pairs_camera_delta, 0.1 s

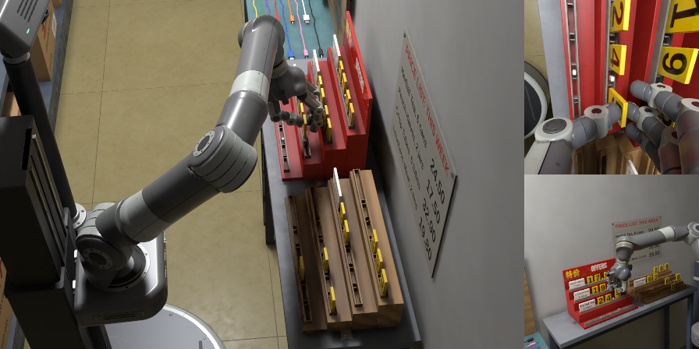R 91 -133 1929, 34 62 71, 94 -28 -19, 1, tips 0 -1 170, 30 31 178, 0 24 181, -30 31 178. Camera 1448, -2 -68 -73

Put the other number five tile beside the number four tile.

position x=+1 y=+1 z=+0 rotation rx=+0.3 ry=+0.2 rz=-0.2 grip=-1 thumb thumb_x=+0 thumb_y=+0 thumb_z=+0 index index_x=+0 index_y=+0 index_z=+0 middle middle_x=+0 middle_y=-3 middle_z=-1 ring ring_x=+0 ring_y=+0 ring_z=+0
